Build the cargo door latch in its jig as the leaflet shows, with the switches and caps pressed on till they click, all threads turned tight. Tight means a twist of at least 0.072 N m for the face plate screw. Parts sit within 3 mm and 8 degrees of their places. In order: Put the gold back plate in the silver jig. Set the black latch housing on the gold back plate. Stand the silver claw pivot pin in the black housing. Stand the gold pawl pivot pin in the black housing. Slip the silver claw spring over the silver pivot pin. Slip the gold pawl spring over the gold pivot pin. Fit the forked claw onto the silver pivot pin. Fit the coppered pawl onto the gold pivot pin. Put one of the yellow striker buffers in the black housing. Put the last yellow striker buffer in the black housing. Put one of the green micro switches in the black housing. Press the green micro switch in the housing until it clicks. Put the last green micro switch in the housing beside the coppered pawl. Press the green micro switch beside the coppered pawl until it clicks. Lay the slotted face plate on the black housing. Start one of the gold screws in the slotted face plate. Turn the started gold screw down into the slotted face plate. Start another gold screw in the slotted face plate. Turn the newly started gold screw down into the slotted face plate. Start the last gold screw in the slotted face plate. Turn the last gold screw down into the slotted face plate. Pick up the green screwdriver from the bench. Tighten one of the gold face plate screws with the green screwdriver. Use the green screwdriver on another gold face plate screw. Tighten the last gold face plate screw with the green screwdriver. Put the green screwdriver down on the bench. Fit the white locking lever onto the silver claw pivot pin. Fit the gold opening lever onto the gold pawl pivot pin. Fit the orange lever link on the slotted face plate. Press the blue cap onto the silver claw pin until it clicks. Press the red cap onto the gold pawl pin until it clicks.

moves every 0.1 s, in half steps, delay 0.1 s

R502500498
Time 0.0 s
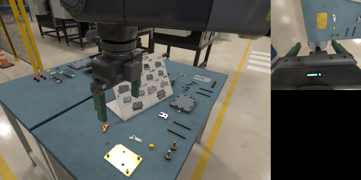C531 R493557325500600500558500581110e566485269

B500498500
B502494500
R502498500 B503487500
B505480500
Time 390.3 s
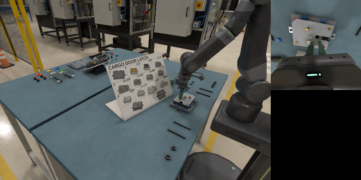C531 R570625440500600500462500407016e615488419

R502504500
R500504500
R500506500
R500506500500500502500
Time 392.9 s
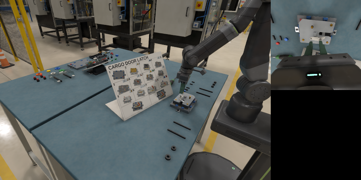C531 R573617449499600500446500416022e624486421

R533496613500562498503
R535500615500564498500
R535502615502564500500
R535502615502564500500
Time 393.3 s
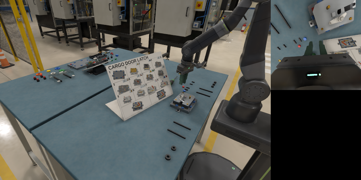C531 R580616474499600500413499450022e623487431

R535500615502564498500
R535500615502564498500
R535500615502564498500
R535500615500564498500
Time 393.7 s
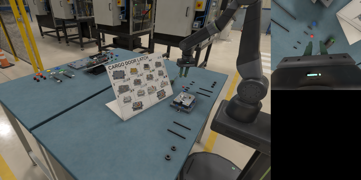C531 R587616499500600500400500496025e621491444

R535500615500564500500
R535502615502564500503
R535502613502564498500
R536504611500562498500
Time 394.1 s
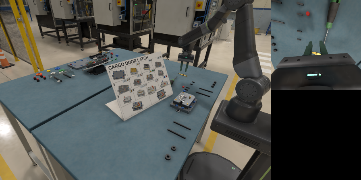C531 R595616525500600500410500544025e620497460

R532510604500558500500
R524534575502544500500
R513556542502526498500
R506554517
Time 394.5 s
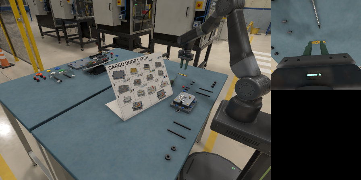C531 R600622541500600499428500570028e619503471

R502538502502502500500
R500518496
hold
hold
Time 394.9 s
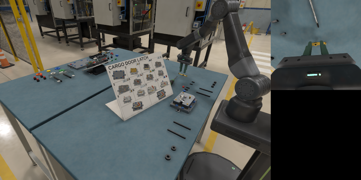C531 R600629543500600500430500572028e617507477

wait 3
R500498496
hold
R498498496
hold
hold
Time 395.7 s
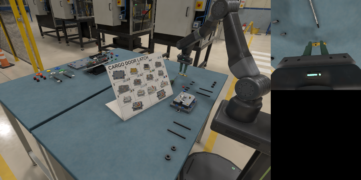C531 R600629542500600500430500572028e617507476

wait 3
R515512508500508500500
R528526517500516500500
R524532515500514500500
R511530507
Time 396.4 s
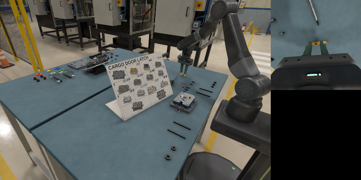C531 R604633545500600500436500576028e618510481

R502518500500502500500
hold
hold
R502498498502500500472
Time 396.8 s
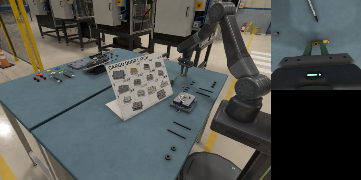C531 R604636546500600500437500578028e617512482

R500498498
hold
hold
hold
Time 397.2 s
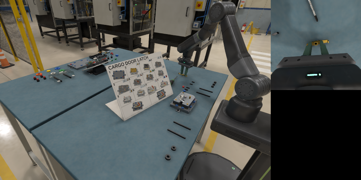C531 R604636546500600500437500578016e617512482

hold
hold
hold
R500470498
R500442496
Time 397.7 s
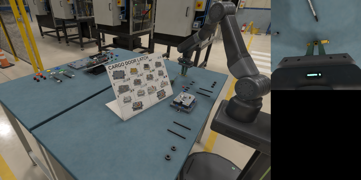C531 R604634546500600500437500578015e618510481

R500420486500496500500
R495416469500486500500
R490438432500468500500
R483468399498452500500
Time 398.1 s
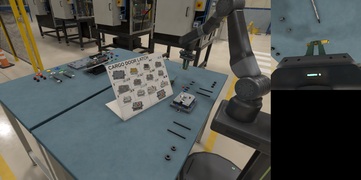C531 R603619538500600501428499569015e622501469

R481488383498444500500
R480496379500442500500
R480496377500442500500
R480496377500442500500
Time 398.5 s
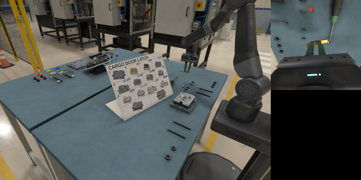C531 R599617512500600501405500532015e623492452

R482498379498442500500
R482498379498442500500
R480498379500442500500
R480498379500442502500
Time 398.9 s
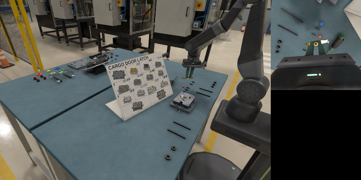C531 R595617489501600501400501493015e626488440

R480498379498442502500
R480498379498442500500
R480498379498442500500
R479496383498444500500
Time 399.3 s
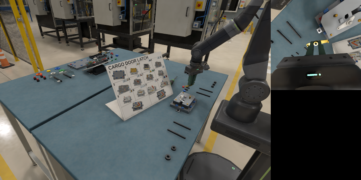C531 R590617459500600501416501446015e633484423

R482498393498450502500
R484500410496456502500
R489508438496470500500
R492516467498484500500
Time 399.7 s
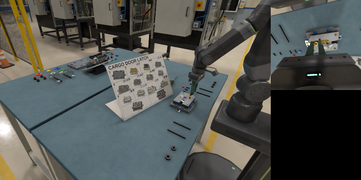C531 R588617439500600501438501422015e637484417

R495512487
hold
R500500500
hold
hold
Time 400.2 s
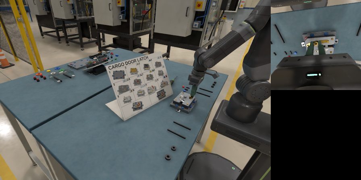C531 R587619438500600500440500420015e635484417

hold
R500500502
R500500504
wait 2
R502500500
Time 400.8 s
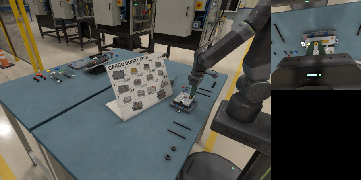C531 R587619438500600500440500420015e634484417

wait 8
R498500502
R496502504
R493504505
R493506505
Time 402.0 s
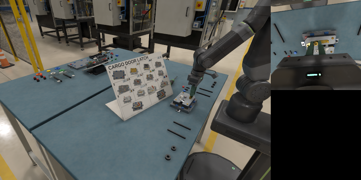C531 R586619439500600500440500420015e634484417

R493506505500498500500
R493504505
R496504504
R498506502
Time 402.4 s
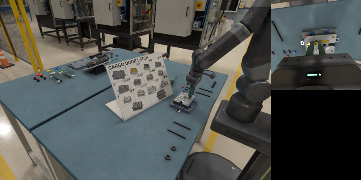C531 R584621440500600500441500420015e630485418

R500508500
R502508500
R502508500
R500508500
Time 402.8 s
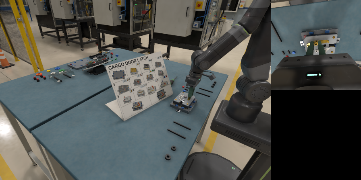C531 R584622440500600500441500420015e628485418

R500510500
R500510500
R500508500
R502506500
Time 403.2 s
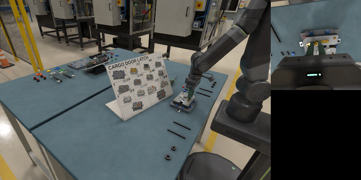C531 R584625440500600500440500420015e625486419

R502506500
hold
hold
R500500500
hold
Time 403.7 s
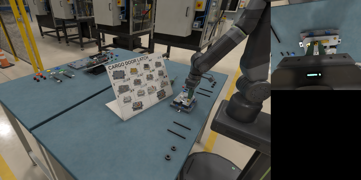C531 R584625440500600500440500420015e624486419

hold
hold
R502500500500500500510
R502500500500500500505
hold
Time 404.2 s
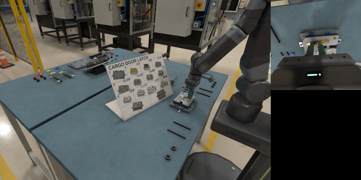C531 R584625440500600500440500420015e624486419

hold
hold
hold
hold
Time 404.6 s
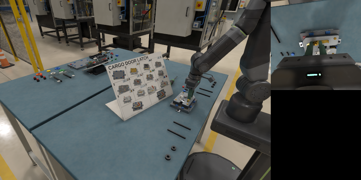C531 R584625440500600500440500420020e624486419

hold
R498476500500508500500
R494454499500520500500
R486458498500544500500
R476476495500568500500
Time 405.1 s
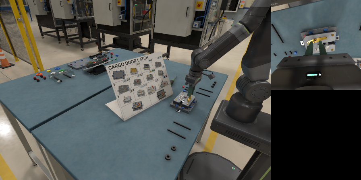C531 R583619440500600500431500427020e630485418

R470488495500580500500
R470494497500584500503
R470496497500584500500
R472496495500582500500
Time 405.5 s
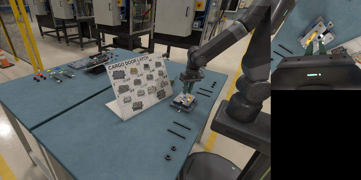C531 R576617439500600500401500487023e629485418

R472494495500582500500
R472496495500582500500
R474498497500576500500
R478500498500564500500
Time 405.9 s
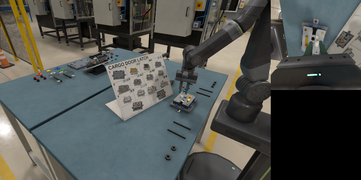C531 R571616438500600500409500541023e626485417

R486506498500546502500
R492514499500530502500
R496510500500516500500
hold
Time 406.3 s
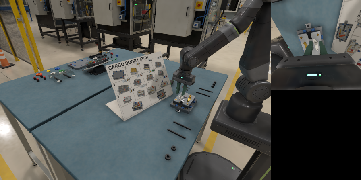C531 R568618437500600500426500567023e622486418

hold
hold
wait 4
R509508509
R516518516
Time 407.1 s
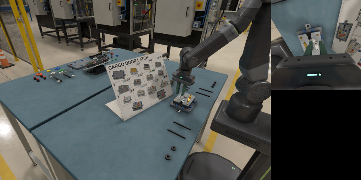C531 R568618438500600500426500568023e621487418

R515522514
R509524507
R504524504
R502520502500502500500
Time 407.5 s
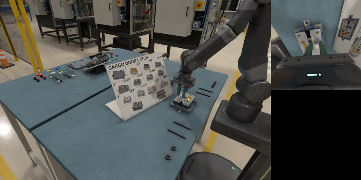C531 R570623440500600500426500568023e618488419

R502510500
hold
R502500500
R502500500500500500477
hold
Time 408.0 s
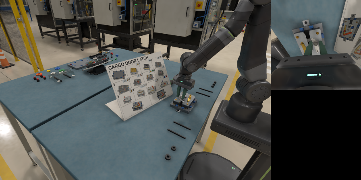C531 R570625440500600500427500568023e615489419

hold
hold
hold
hold
R500500500500496500500
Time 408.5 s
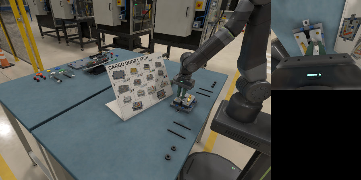C531 R570625440500600500427500568017e615489419

R500500500500490500500
R500500500500488500500
R502500500500488500500
R502500500500490500500
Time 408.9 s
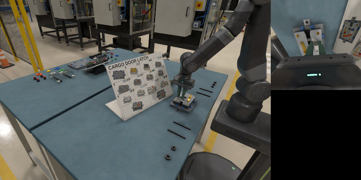C531 R570625440500600500422500562017e615489419

hold
hold
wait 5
R502500500500500502510
R502500500500500502505
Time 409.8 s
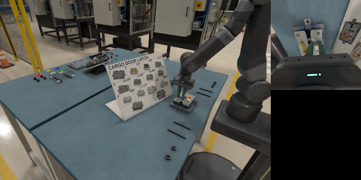C531 R570625440500600500420500560017e615488419

hold
hold
hold
hold
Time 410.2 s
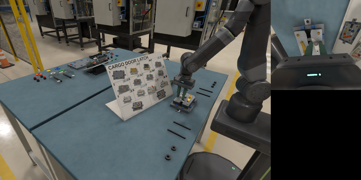C531 R570625440500600500420500560022e615488419

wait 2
R502472502500502500500
R501440506498510500516
R506416521496532504500
R506404535495556507534
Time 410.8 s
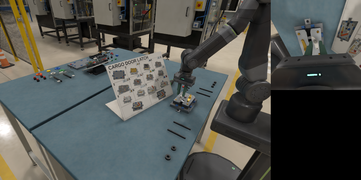C531 R570619441500600499422500563022e622486419

R507398547495572509500
R506398551493578509540
R504400555495582511524
R504400557497582512524
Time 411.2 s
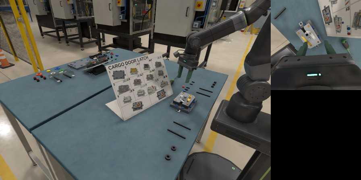C531 R571597450492600497463500593067e642483418

R506400557501582512500
R506402555503580512513
R506410551503572510500
R505424545503562508505
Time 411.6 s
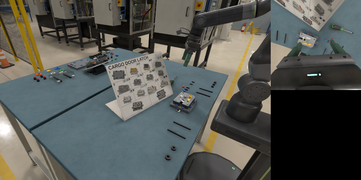C531 R572575462482598505525500597105e655483414

R502446534504546504500
R503464523504532502500
R501482510502516502500
hold
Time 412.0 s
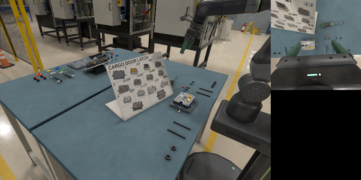C531 R573561470481597514559500580110e659483412

R500500500
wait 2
B499503500
B498508500
B497514500
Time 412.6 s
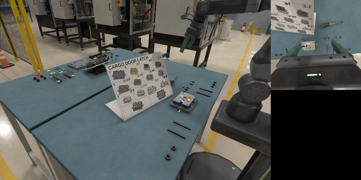C531 R573561470480597514560500580110e659483411

B495519500
B494525501
B493530501
B491535501
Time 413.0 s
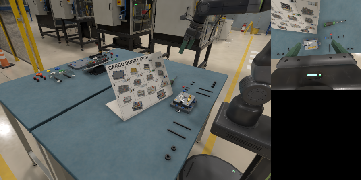C531 R570561463480597514559500580110e656483404

B490540500
B489544500
B488548501
B487553501
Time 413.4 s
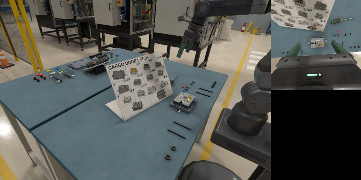C531 R562561443480597514559500580110e647483382

B486557501
B485560501
B484562501
B484564501
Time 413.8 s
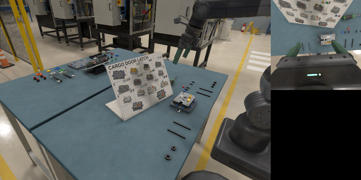C531 R552561419480597514559500581110e637483357

B484567501
B483569501
B482570502
B482570502
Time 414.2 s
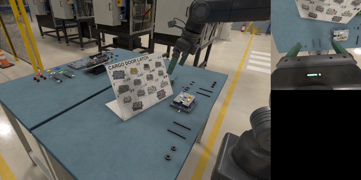C531 R540561390480597514559500581110e625483328

B483570501
B483570501
B483570501
B483569501
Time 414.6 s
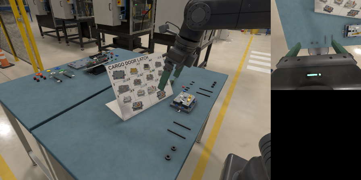C531 R528561360480597514558500581110e613483298

B483567501
B483565501
B484563501
B485560501
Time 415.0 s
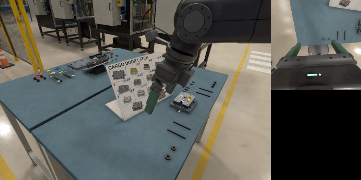C531 R516561331480597514558500581110e602483271

B486557501
B487553501
B488549501
B489545501
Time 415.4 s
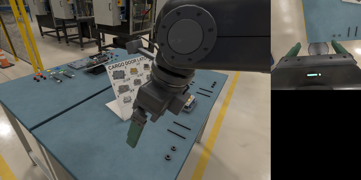C531 R508561310480597514558500581110e595483253

B490541501
B491536501
B492531500
B494525500
